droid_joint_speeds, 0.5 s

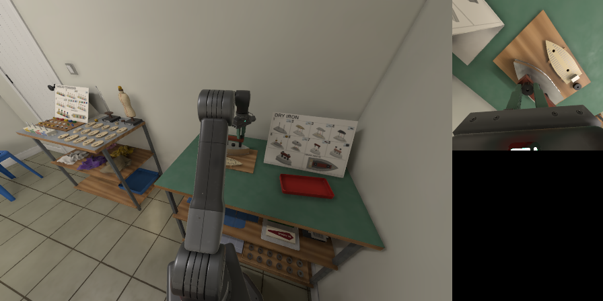R joints 24 50 44 0 85 135, 631 -328 137, 0 0 -100, -36 93 0, 23. Torso joints 346. Camera -84 -26 603, 77 -23 -60, -28 -96 0

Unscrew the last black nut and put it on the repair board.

[0.00, 0.01, -0.01, 0.00, 0.02, -2.07, 1.00, 0.000]
